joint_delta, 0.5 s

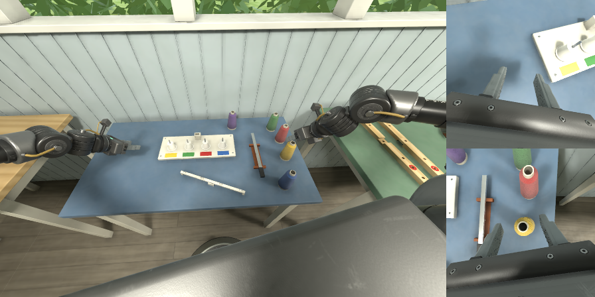R joints 104 77 -115 125 -55 -24 -53, 478 -442 150, 50 4 -87, 6 -100 0, 66. L joints 91 46 -121 87 -19 2 -88, 665 287 93, 48 -43 -76, -66 -75 0, 50. Torso joints 712. Base. Head -14 52. Camera 123 -18 641, 60 -15 -79, -25 -97 0

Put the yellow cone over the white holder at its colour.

R445493487479566471463500 B500500500
